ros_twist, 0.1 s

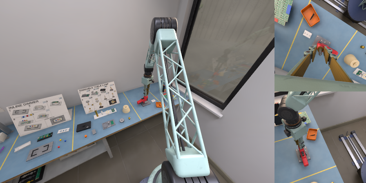R 812 -360 163, 0 0 -100, -35 94 0, 33. Camera 57 169 866, 71 -38 -59, -47 -88 0

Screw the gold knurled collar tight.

twist: {linear: {x: 0.000, y: -0.005, z: 0.002}, angular: {x: 0.00, y: 0.00, z: 1.60}}
gripper: {position: 0.033}
